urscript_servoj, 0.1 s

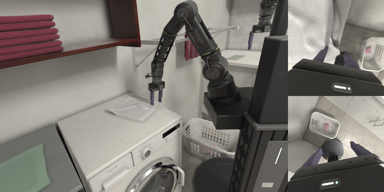R joints 91 -28 85 101 8 79 -8, 434 -198 1143, 0 0 -100, 0 -100 0, 110. L joints 61 3 -1 130 -29 28 8, 208 527 868, -3 10 -99, 71 -70 -9, 63. Torso joints 580. Camera -745 458 1377, 89 14 -43, 11 -99 -10
servoj([1.5924, -0.4935, 1.4837, 1.7663, 0.1463, 1.3811, -0.1351]) # right
rq_move(0) # right
servoj([1.0569, 0.0531, -0.0163, 2.2660, -0.5117, 0.4875, 0.1408]) # left
rq_move(108) # left
set_torso([0.580])

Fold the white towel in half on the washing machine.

servoj([1.5922, -0.4936, 1.4837, 1.7645, 0.1462, 1.3831, -0.1348]) # right
servoj([1.0625, 0.0556, -0.0166, 2.2649, -0.4919, 0.4834, 0.1177]) # left
